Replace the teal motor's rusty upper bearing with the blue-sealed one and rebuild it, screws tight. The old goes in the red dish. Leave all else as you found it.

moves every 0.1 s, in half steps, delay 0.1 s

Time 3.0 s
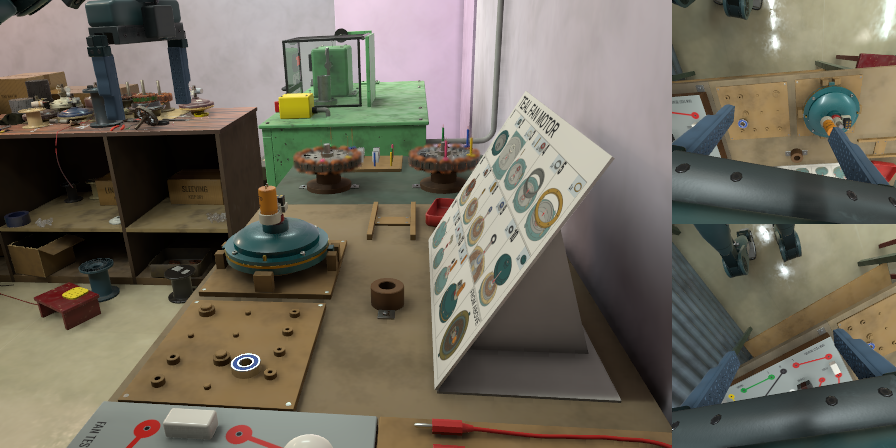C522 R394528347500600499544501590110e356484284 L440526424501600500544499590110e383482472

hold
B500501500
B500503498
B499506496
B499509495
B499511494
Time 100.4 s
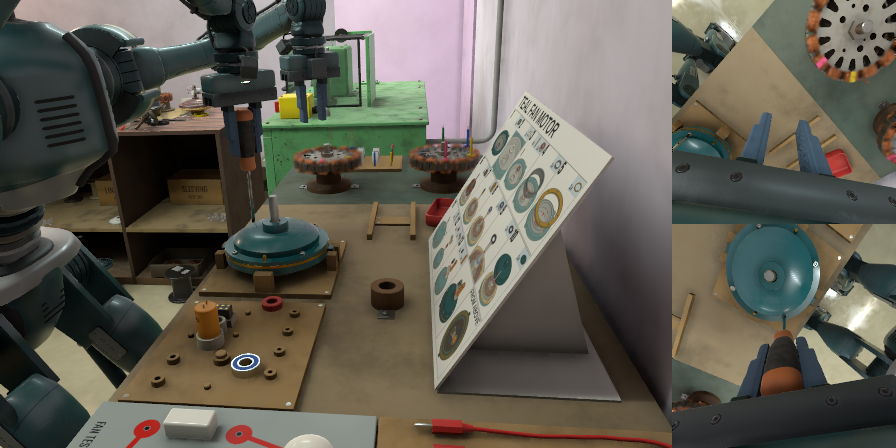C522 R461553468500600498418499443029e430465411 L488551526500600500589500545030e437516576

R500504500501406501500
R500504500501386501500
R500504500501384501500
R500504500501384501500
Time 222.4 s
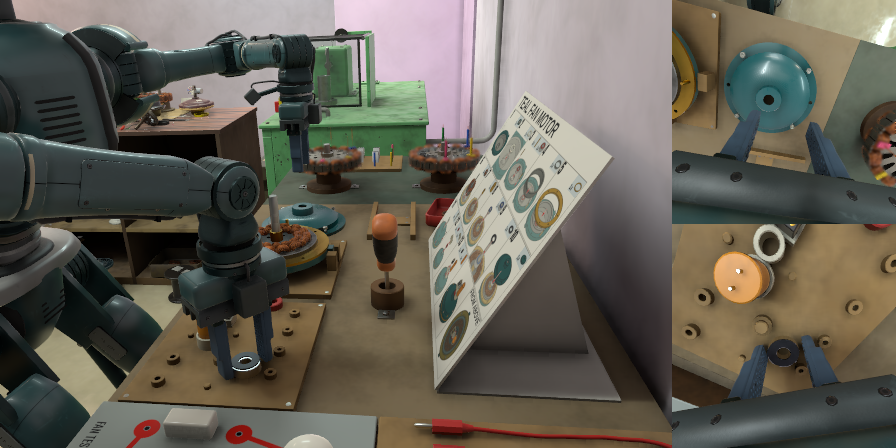C522 R468596382500600499579501561034e419518331 L481571510500600499514501599054e442520573

hold
hold
R500496500
R500478500
R500454500
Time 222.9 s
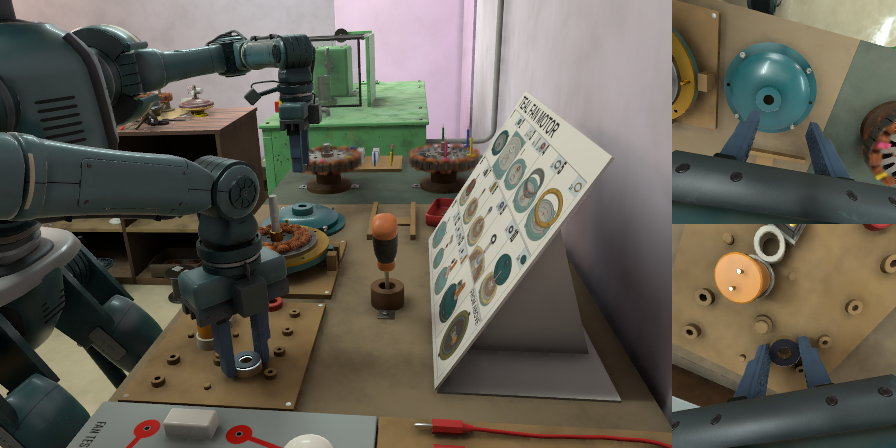C522 R468593382500600499579501561033e418517331 L481571510500600499514501599054e442520573

R500426500e489464497
R500404503
R499394513
R501400528
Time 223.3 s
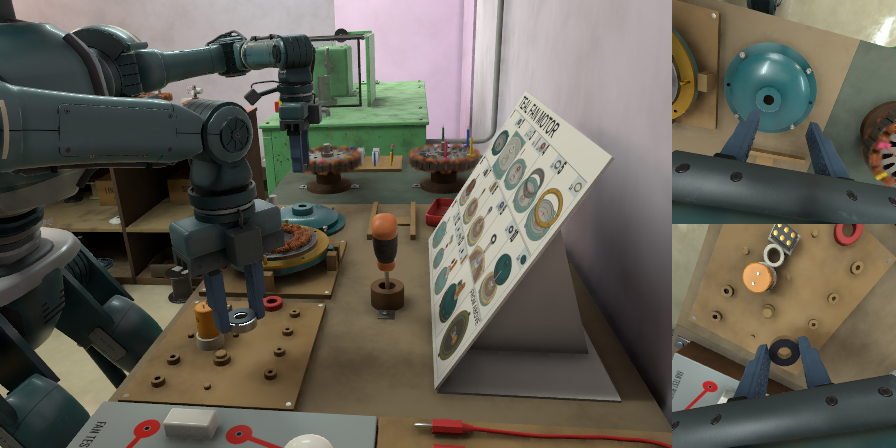C522 R468573383500600500579500561033e416509331 L481571510500600499514501599054e442520573

R504422559
R508448587
R510472603e568470559
R511488610e570470569
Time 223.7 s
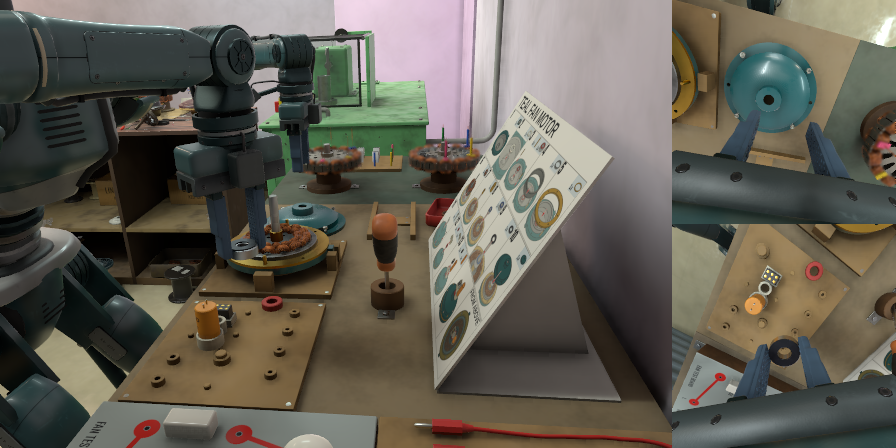C522 R469563399500600499579501561033e426502339 L481571510500600499514501599054e442520573

R510496611
R509498613
R510498611
R509500610
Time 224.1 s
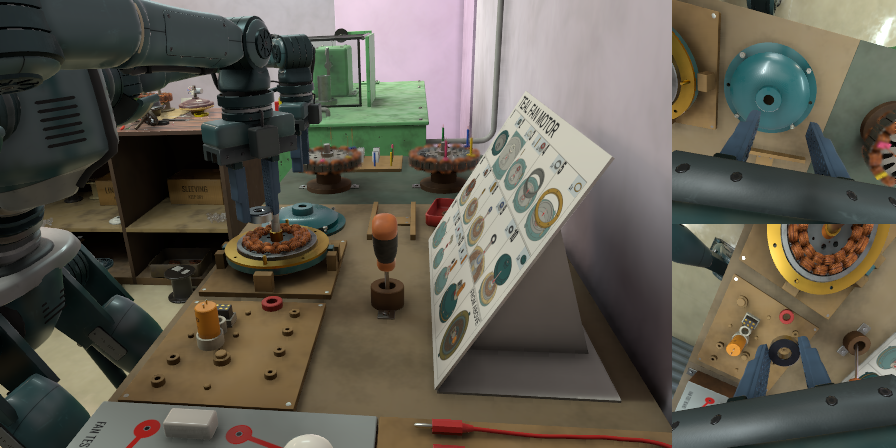C522 R472562423500600498579501561033e440499357 L481571510500600499514501599054e442520573

R509498610
R507498606e539492592
R507498586e526492574
R504498559
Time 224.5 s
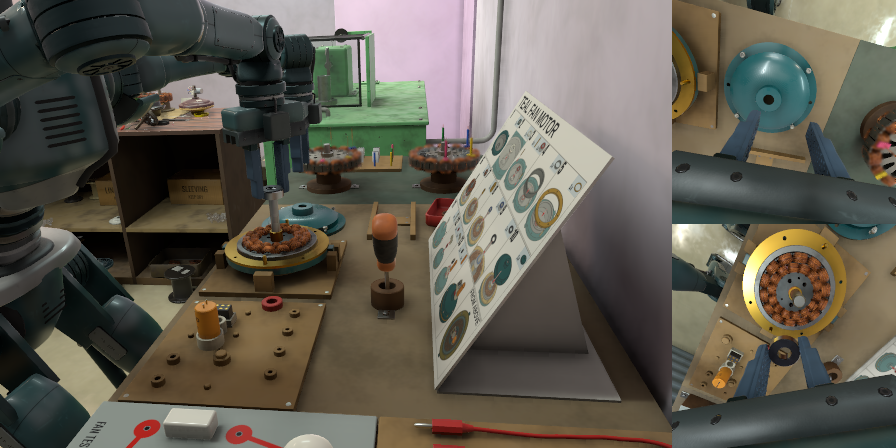C522 R474562446500600498579501561033e449498376 L481571510500600499514501599054e442520573

R502498530
R502500510501500501500
hold
hold
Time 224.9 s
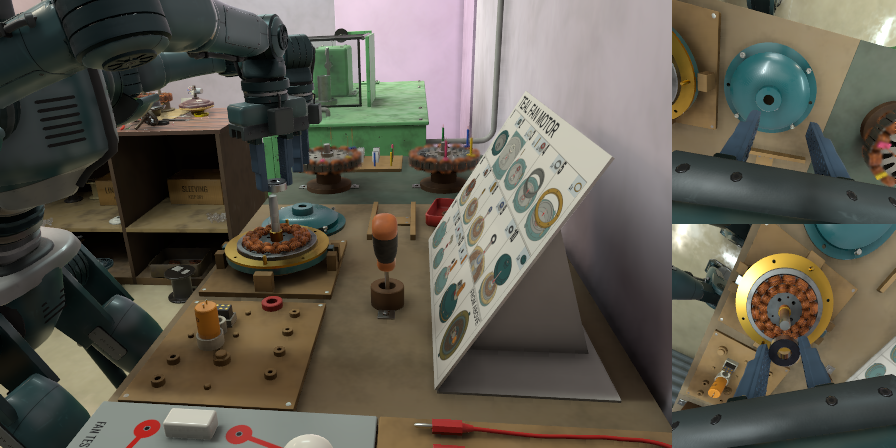C522 R474562448499600499579501561033e450498379 L481571510500600499514501599054e442520573

R493504516
R487510529
R488516527
R493520516
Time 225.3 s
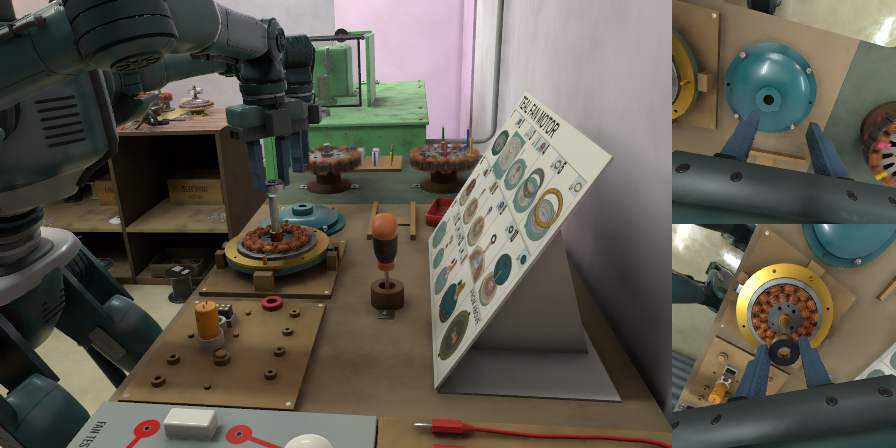C522 R472565453499600499579501561033e451499383 L481571510500600499514501599054e442520573

R497520506
R499516501
R500510500
hold
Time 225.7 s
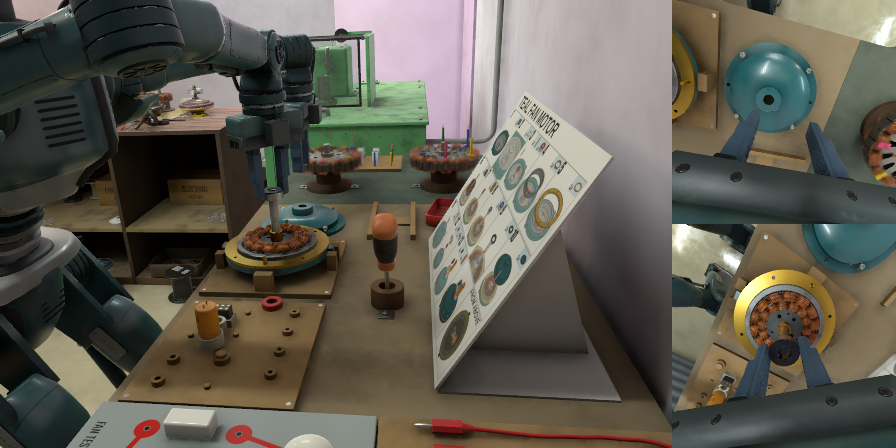C522 R472567453500600499579501561033e452500383 L481571510500600499514501599054e442520573

hold
hold
R500508500
R500516500
R500522500
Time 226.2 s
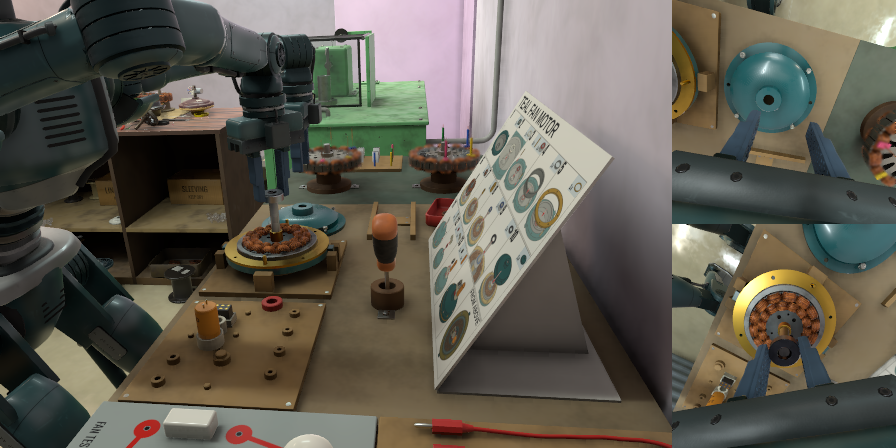C522 R472570453499600499579501561033e452501384 L481571510500600499514501599054e442520573

R500524500
R500528500
R500530500
R500528500
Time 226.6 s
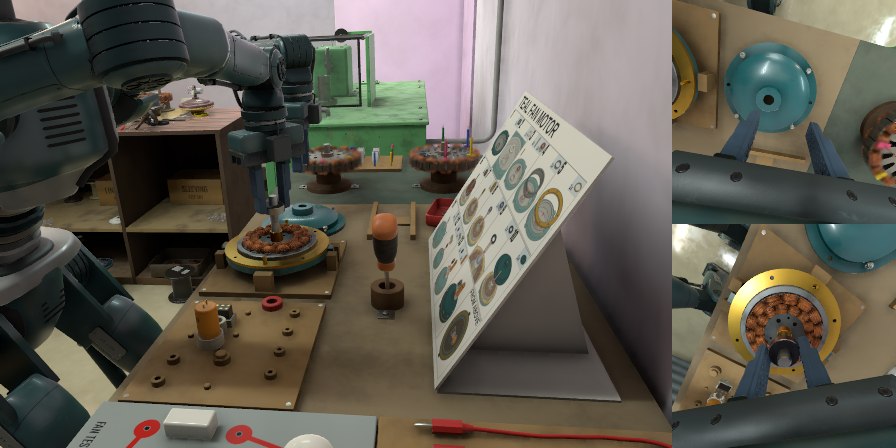C522 R472575453499600499579501561033e453504384 L481571510500600499514501599054e442520573

R500520500
R500514500
R500512500
R500508500
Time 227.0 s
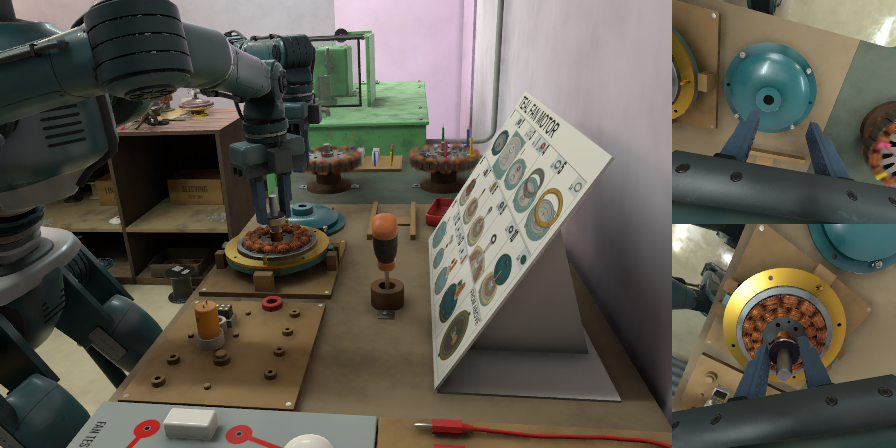C522 R472578453500600499579501561033e453506384 L481571510500600499514501599054e442520573

L500500500
hold
hold
R500500500
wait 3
R500500500500500500510
R500500500500500500508
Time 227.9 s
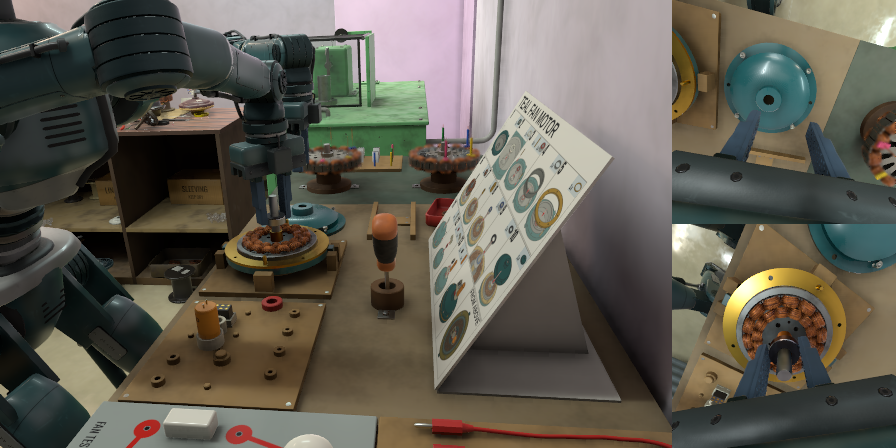C522 R472578453500600499579501561039e453506384 L481571510500600499514501599054e442520573

hold
hold
R500498500
R500492500
R500486500
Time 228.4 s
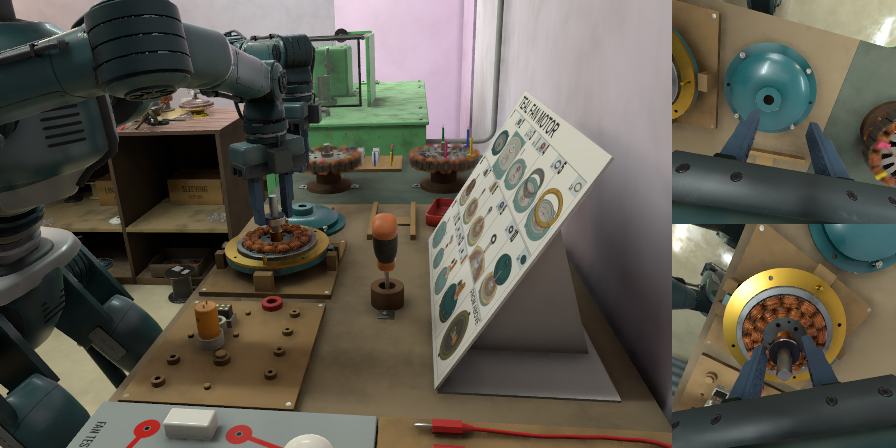C522 R472577453500600499579501561041e453505384 L481571510500600499514501599054e442520573

R500484500
R500484500
hold
hold
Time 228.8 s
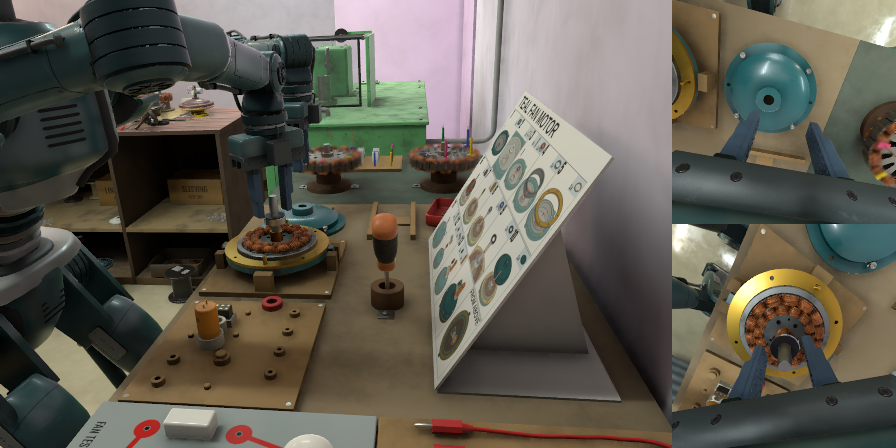C522 R472574453500600499579501561041e453504384 L481571510500600499514501599054e442520573

R500500500500500500480
hold
hold
hold
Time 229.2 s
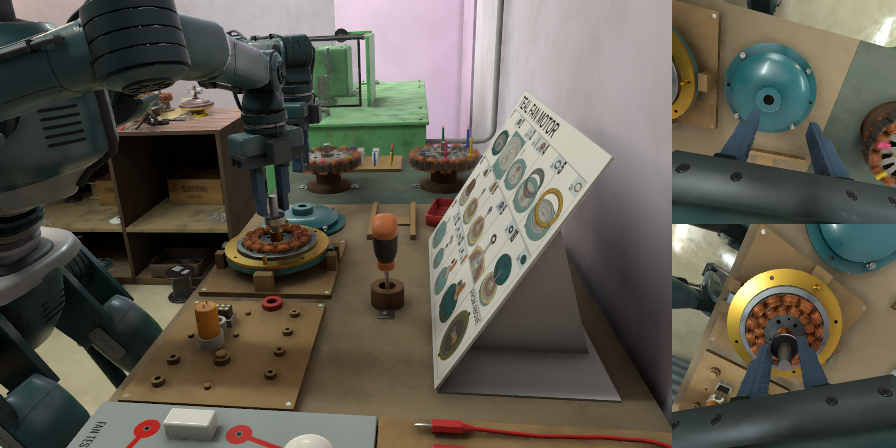C522 R472574453500600499579501561021e453504384 L481571510500600499514501599054e442520573

hold
R500506500
R500512500
R500516500
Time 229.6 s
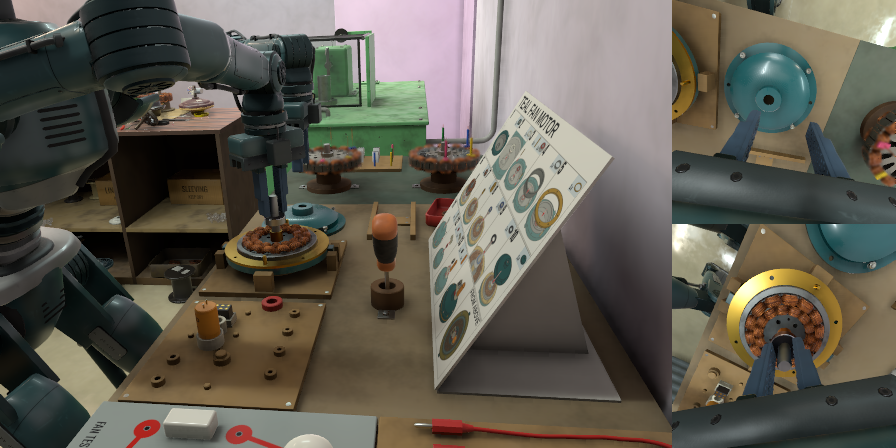C522 R472575453500600499579501561021e453505384 L481571510500600499514501599054e442520573

R500516500
R500522500
R500528500
R500534500
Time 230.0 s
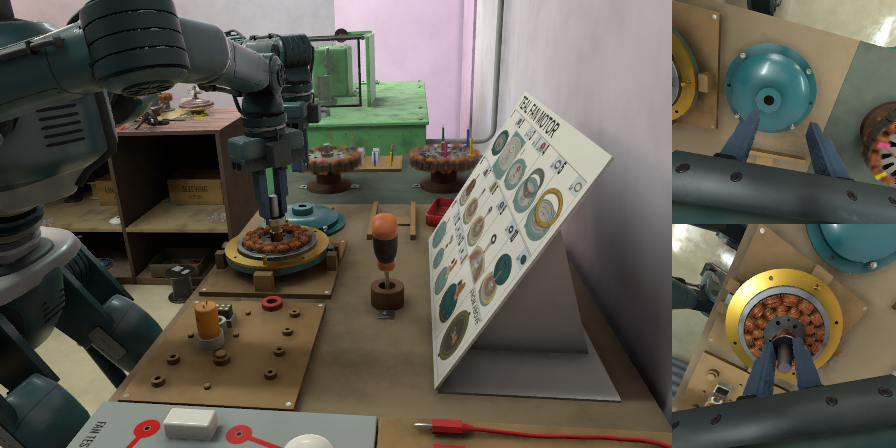C522 R472576453500600499579500561021e453505384 L481571510500600499514501599054e442520573

R500538500
R500540500
R500540500
R500540500
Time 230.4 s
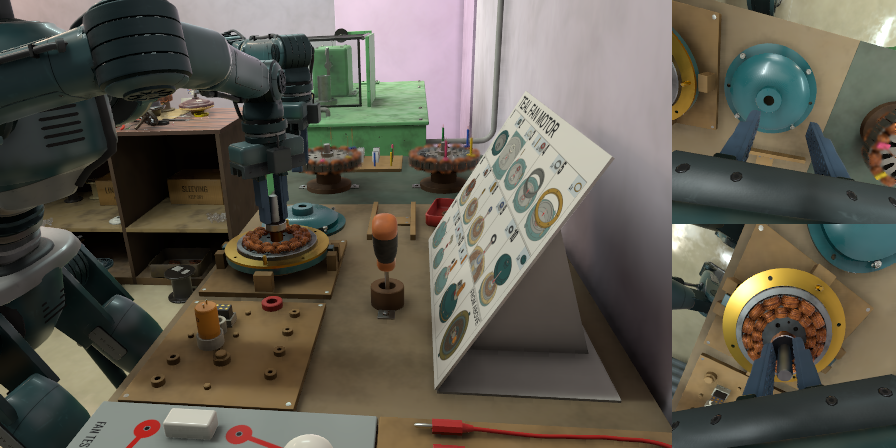C522 R472579453500600499579501561021e453506384 L481571510500600499514501599054e442520573

R500540500
R500538500
hold
hold
R500524500 L503518491
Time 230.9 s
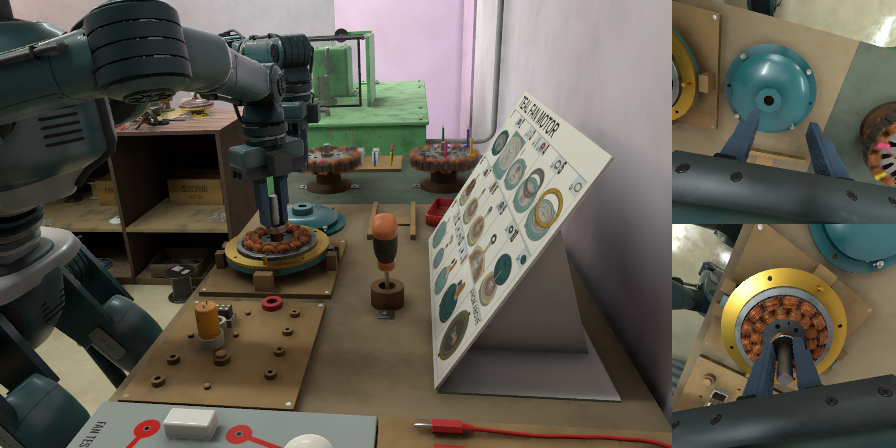C522 R472579453500600499579501561021e454507384 L480570510500600499514501599054e442520573

R500506500 L502538483
R500486500 L499558475
R500460500 L496566469
R500426500 L497562477499500499500
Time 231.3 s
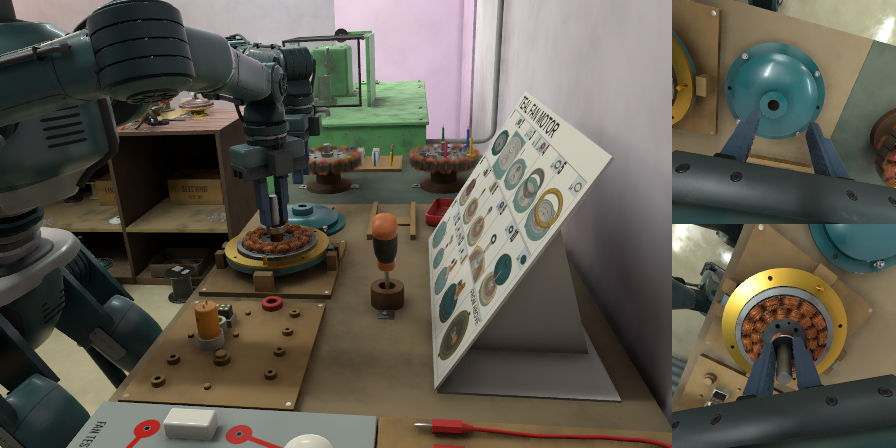C522 R472575454500600499579501561021e453505384 L480582505500600500514500599054e445524571

R501406496500500500529 L498550490
R512402481500504500500 L499538499
R523414461500510500500e479456472 L500528500
R538442437500518500500 L500516500
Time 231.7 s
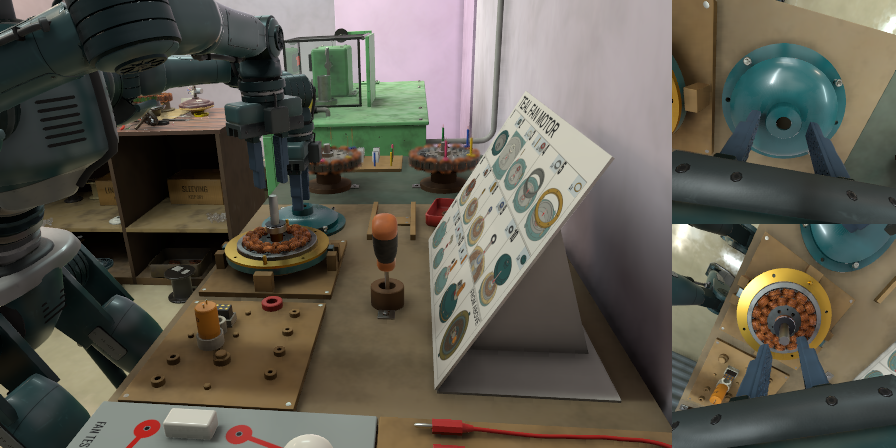C522 R474555449500600499581501558044e449496380 L480590504500600499514501599054e446527570

R549466419500524500500
R557480411500526500500 L500500500
R558486409500526500500
R557490411499526499500
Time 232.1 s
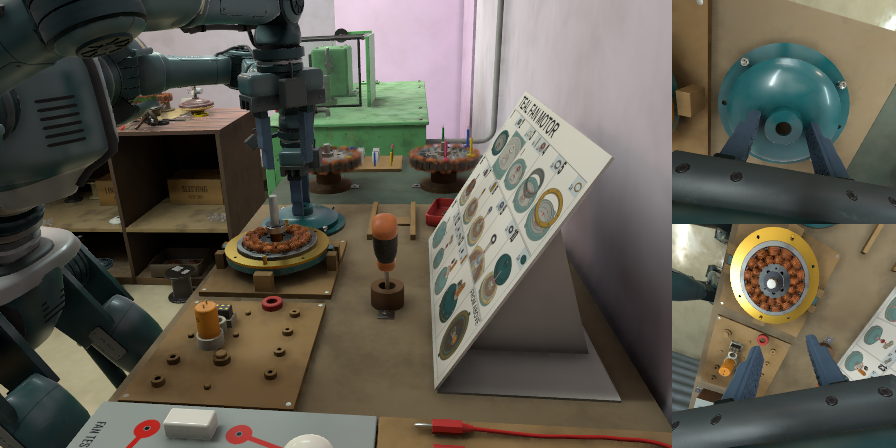C522 R484550434500600499590500545050e445495369 L480591504500600499514501599054e446527570

R554492414500526500500
R546496431504524501500
R537500449513520501500
R530502462521520501500
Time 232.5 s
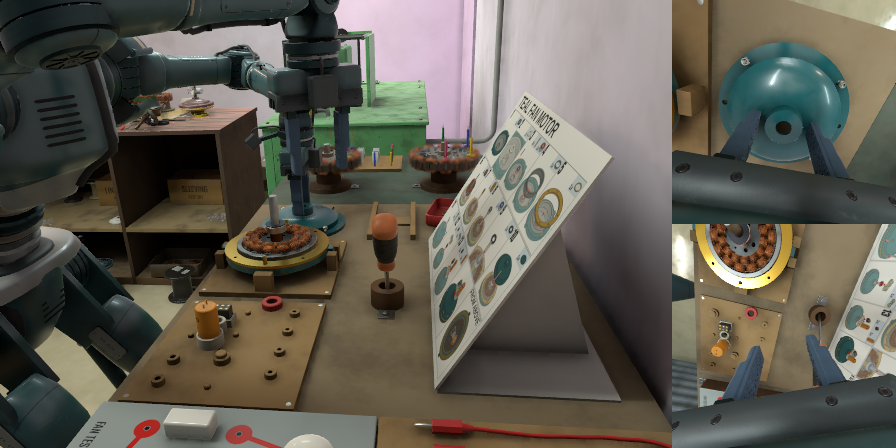C522 R495548417499600502596500527050e443497362 L480591504500600499514501599054e446527570

R527502468527522501500
R528502471528522502500
R529504472528520502500
R530504471530520501500
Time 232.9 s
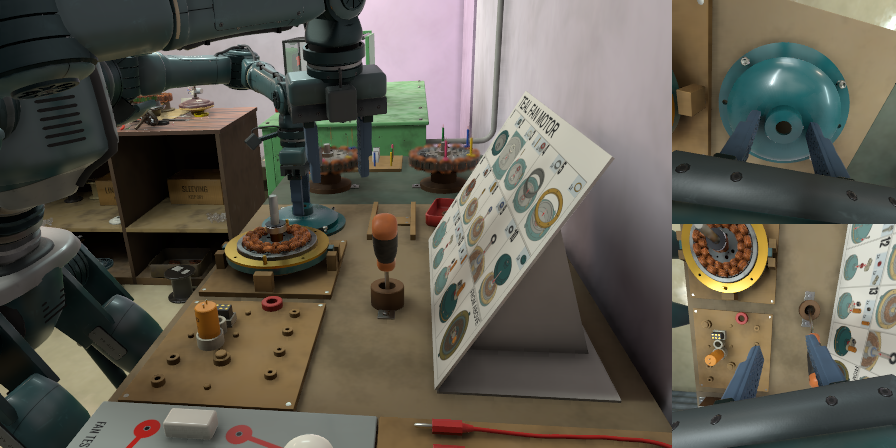C522 R501549411500598522599498512050e440503354 L480591504500600499514501599054e446527570

R530506471531522502500
R530506471531522502500
R529504472530520501500e488522478
R528504474527520501500
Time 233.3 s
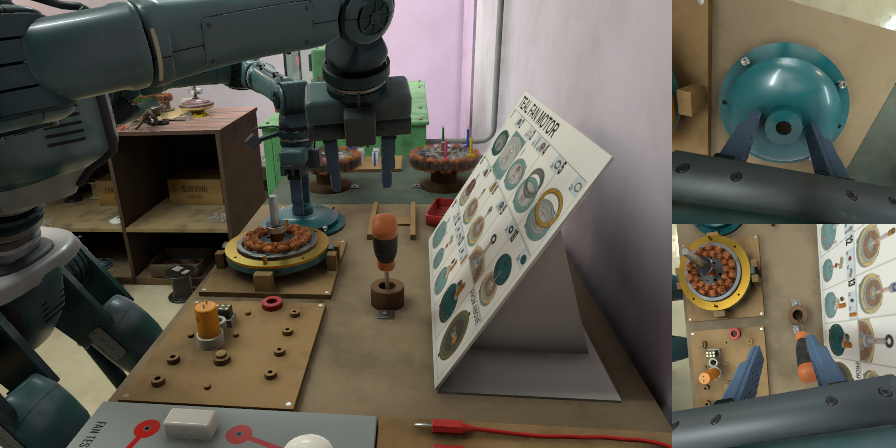C522 R508550404505589545600498494050e438509349 L480591504500600499514501599054e446527570

R525504477523518502500
R515504484514510502500
R506500494
hold
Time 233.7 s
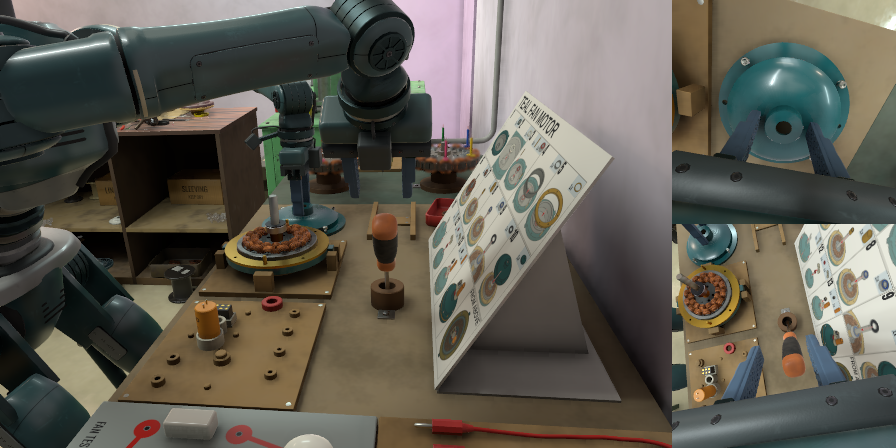C522 R511550400508583555599500485050e437512347 L480591504500600499514501599054e446527570

hold
hold
hold
L500500500500500500460
L500500500500500500460
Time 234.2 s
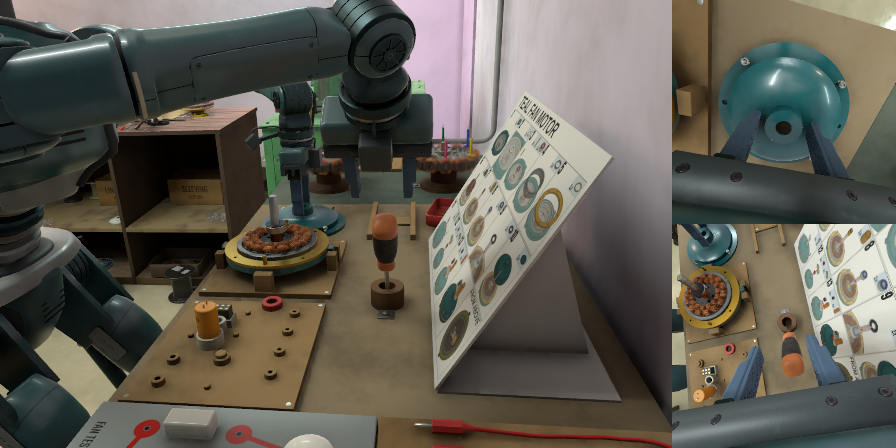C522 R511550400508583554599500485050e437512347 L480591504500600499514501599054e446527570

L500500500500500500460
L500500500500500500460
L500500500500500500490
L500500500500500500490
L500500500500500500490
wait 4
L500490500
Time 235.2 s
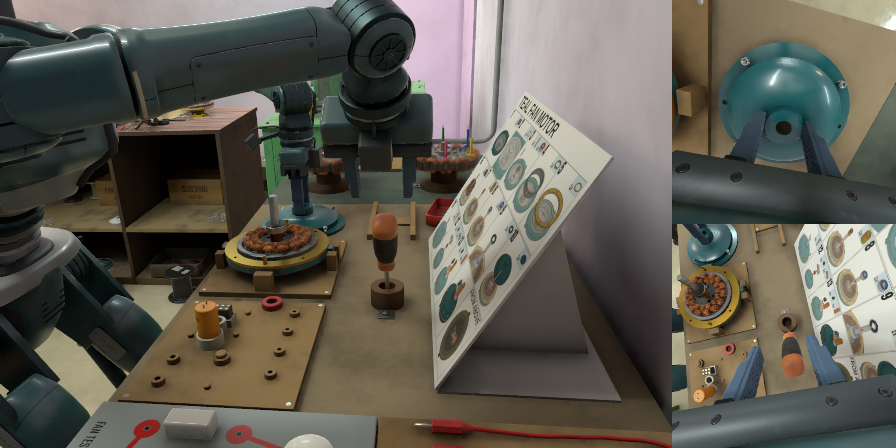C522 R511550401508584554599500486050e437512347 L480591504500600499514501599042e446527570

L500476500
L500454500
L500436500e500474500
L500412500e503466500
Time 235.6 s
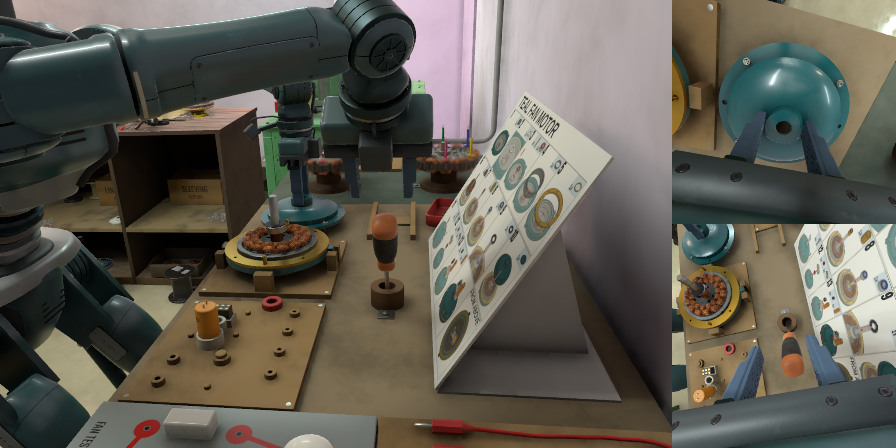C522 R511550401508584554599500486050e437512347 L480582504500600499514501599042e445524570

L501396496e503462497
L498394484e514462485
L495398468
L490416441
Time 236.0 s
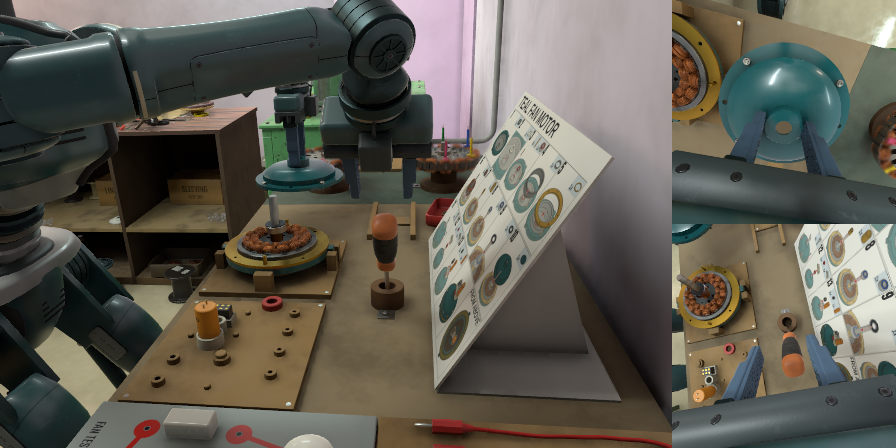C522 R511550401508584554599500486050e437512347 L480561500500600499514501599042e448516568

L486438415
L485462400
L483476396e556470415
L482484394
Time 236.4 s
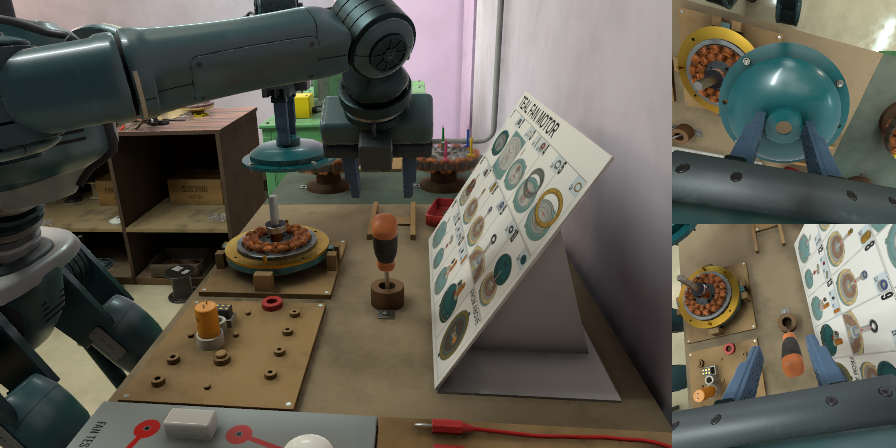C522 R511550400508584554599500486050e437512347 L476551480500600499514501599042e460510552

L483486393
L483498393
L483518404
L488554437
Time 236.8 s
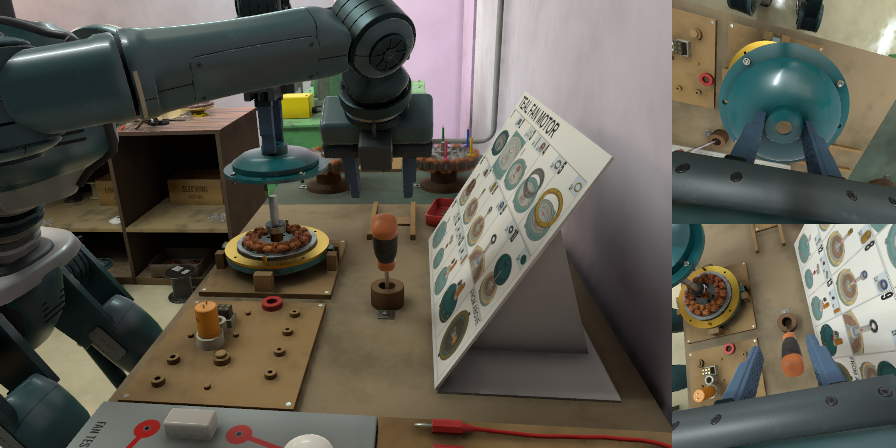C522 R511550400508584554599500485050e437512347 L473551458500600499514501599042e469507532

L496580472e512534476
L500576494e506532497
L500554500e503526500
L500538500e501518501
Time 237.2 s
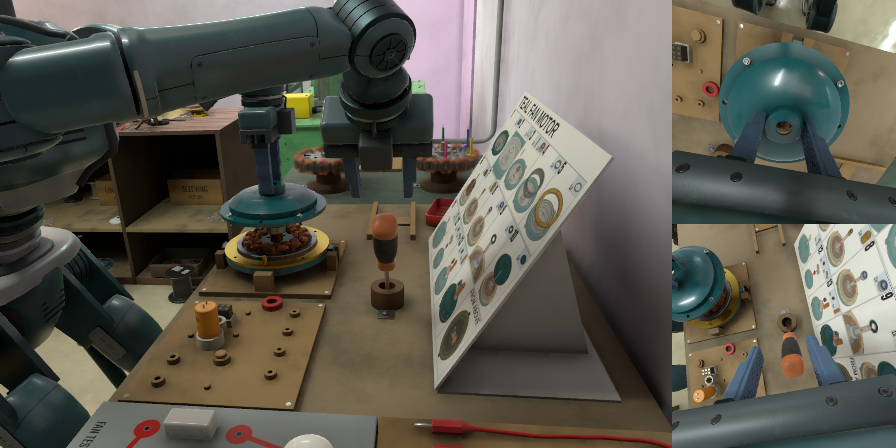C522 R511550401508584554599500486050e437512347 L472567454500600499514501599042e471514529

R500500500 L500530500
L499530501
L499530501
L501518501
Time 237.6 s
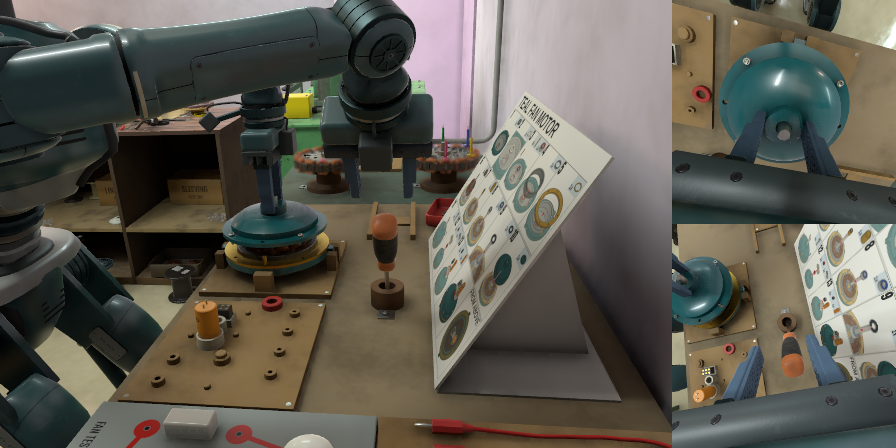C522 R511550401508584554599500485050e437512347 L472574454500600499514501599042e471517529

hold
L500498500
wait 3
L500502500
L500506500
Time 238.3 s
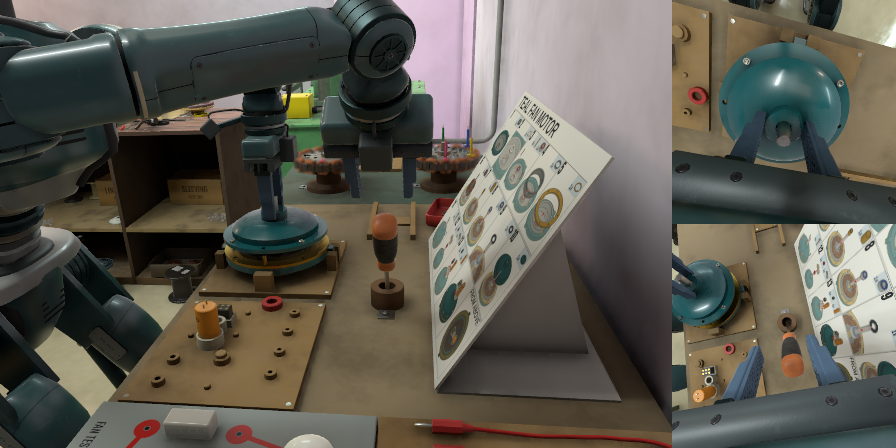C522 R511550401508584554599500486050e437512347 L472574454500600499514501599042e471518530

L500508500
L500508500
L500506500
L500506500
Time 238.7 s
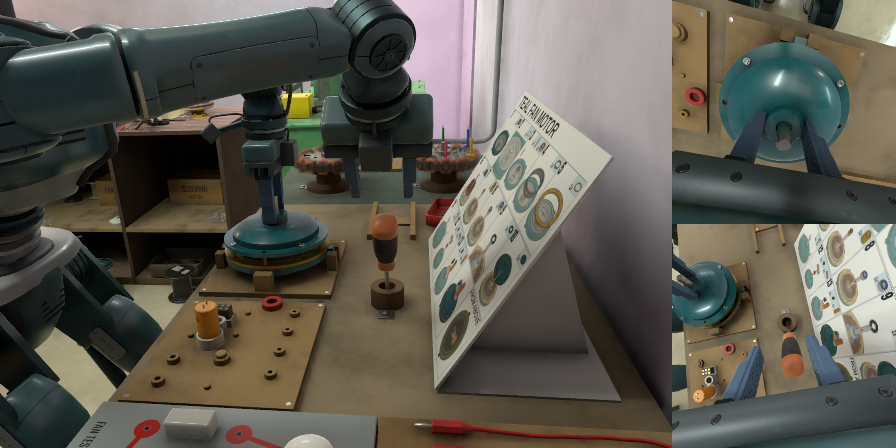C522 R511550401508584554599500486050e437512347 L472577454500600499514501599042e471519529

hold
hold
hold
hold
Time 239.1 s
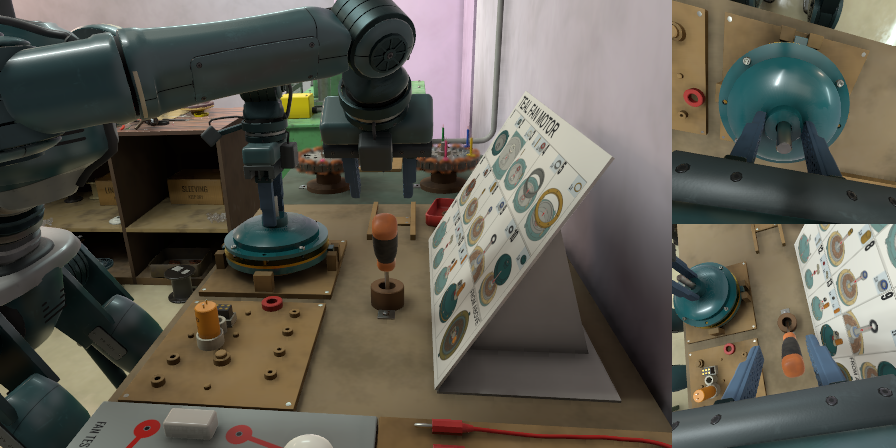C522 R511550401508584554599500486050e437512347 L472577454500600499514501599042e471519529

L499502501
L499508501
L500514500
L500518500
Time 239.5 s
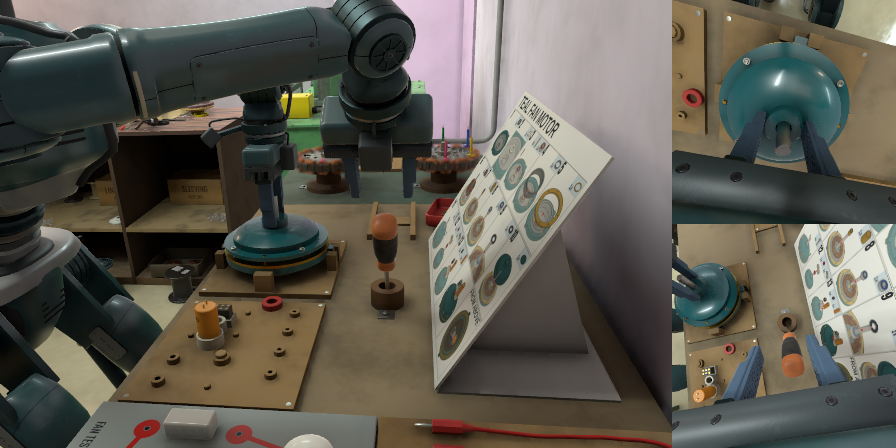C522 R511550401508584554599500486050e437512347 L472579454500600498514502599042e471520530

L500518500
hold
hold
hold
L500498500
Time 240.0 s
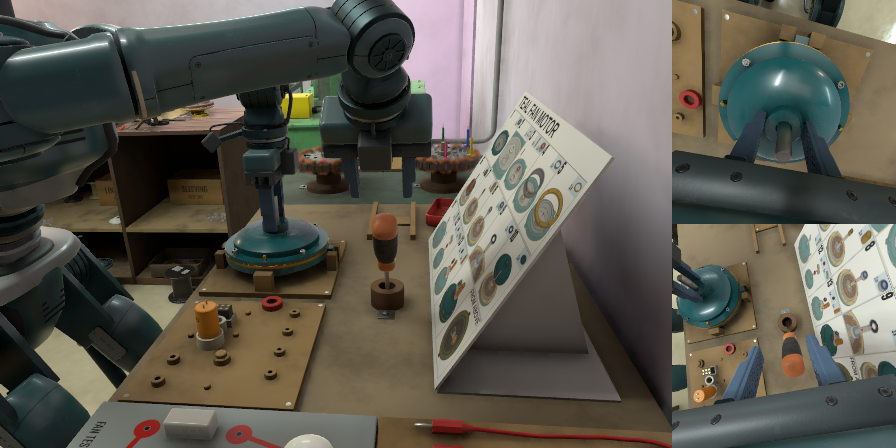C522 R511550401508584554599500486050e437512347 L472579454500600499514501599042e471521529

hold
hold
hold
L501500499500500500511
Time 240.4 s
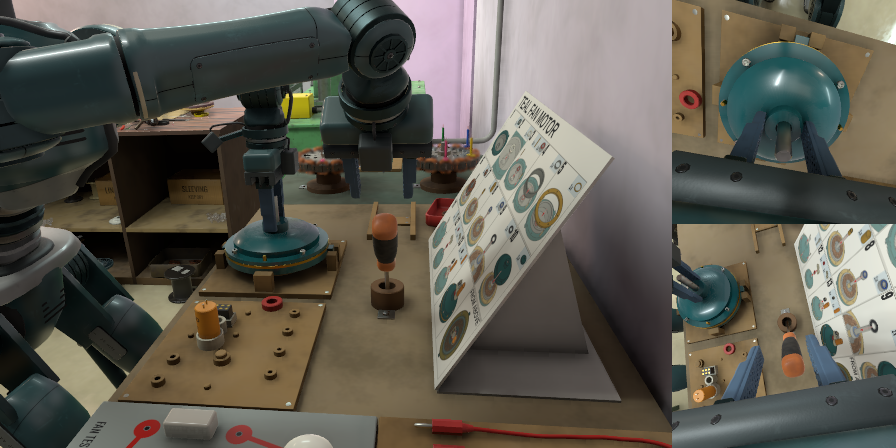C522 R511550401508584554599500485050e437512347 L472579454500600499514501599042e471521529

hold
L500500500
hold
R501508501501500499496 L499496501
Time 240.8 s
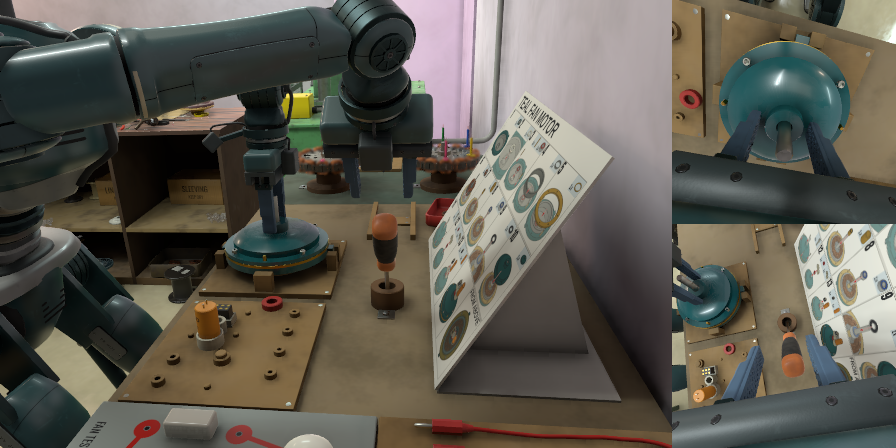C522 R511550401508583555599500486050e437512347 L472579454500600499514501599053e471521529

R502526504503498500500 L499486501
R503544506503496500500 L500464500
R504556507 L500432500
R504560507500496500500 L502410504500502500476
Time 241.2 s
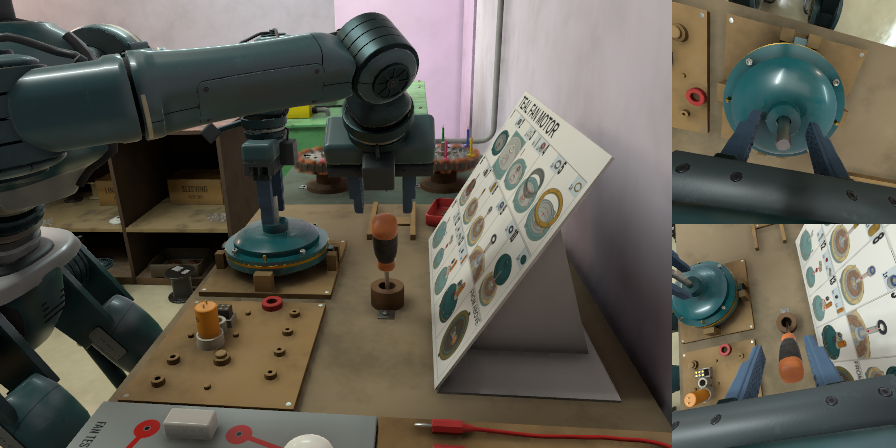C522 R512560402507583556599500488046e437516347 L472569454500600498515501599053e471517530

R502558507 L503404517500504500500
R502552507 L507420537501510501500
R502544507 L513450562501524501500
R500534506500500500460 L521474583500534500500e471494574
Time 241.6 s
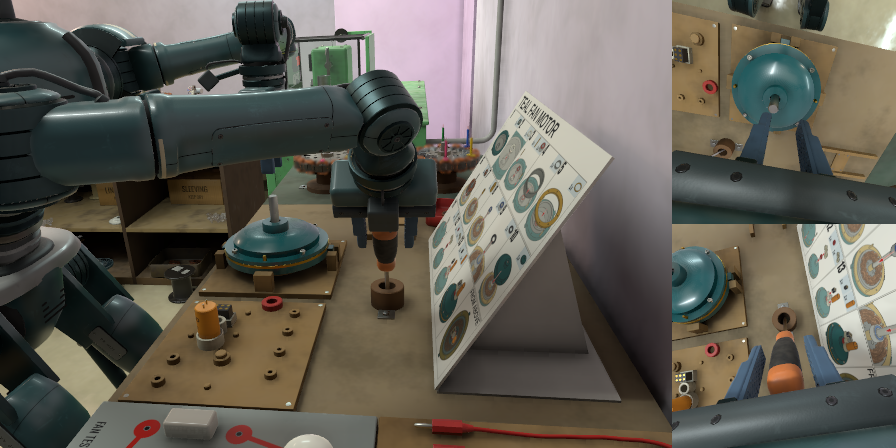C522 R512571403506583556599500489046e439522348 L474554464500600499527501596029e468510536

R500516503501500499460 L522488596500538500500e463502586
R500504500501500499460 L523494601500538500500
R500498500500502500466 L523496601501538499500
L524496603503538500500
